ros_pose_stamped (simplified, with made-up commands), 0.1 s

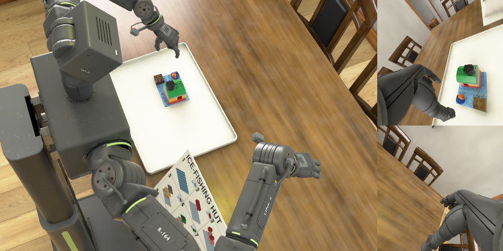R 490 -296 1196, 0 0 -100, 100 0 0, 81, tips 13 -10 103, 18 89 104, 3 90 105, -11 90 102, -24 88 86. L 394 357 916, -1 -1 -100, -71 71 0, 41, tips 13 -3 104, 13 -75 105, 6 -36 62, -8 -33 55, -18 -32 50. Base. Camera 21 -676 2377, 20 44 -88, 93 -36 3
right_pose: {position: {x: 0.4897, y: -0.2958, z: 1.1961}, orientation: {x: -0.707, y: -0.707, z: 0.001, w: 0.001}}
right_gripper: {position: 0.0806}
right_thumb: {thumb_x: 0.0126, thumb_y: -0.0104, thumb_z: 0.1033}
right_index: {index_x: 0.0177, index_y: 0.0890, index_z: 0.1043}
right_middle: {middle_x: 0.0033, middle_y: 0.0896, middle_z: 0.1053}
right_ring: {ring_x: -0.0105, ring_y: 0.0899, ring_z: 0.1022}
right_little: {little_x: -0.0237, little_y: 0.0878, little_z: 0.0858}
left_pose: {position: {x: 0.3938, y: 0.3573, z: 0.9164}, orientation: {x: 0.381, y: -0.924, z: 0.001, w: 0.006}}
left_gripper: {position: 0.0405}
left_thumb: {thumb_x: 0.0125, thumb_y: -0.0027, thumb_z: 0.1045}
left_index: {index_x: 0.0128, index_y: -0.0751, index_z: 0.1052}
left_middle: {middle_x: 0.0056, middle_y: -0.0364, middle_z: 0.0618}
left_ring: {ring_x: -0.0080, ring_y: -0.0332, ring_z: 0.0551}
left_little: {little_x: -0.0179, little_y: -0.0324, little_z: 0.0496}
base: {forward: 0.0000, left: 0.0000, turn_left: 0.000}

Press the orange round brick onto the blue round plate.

finished: true
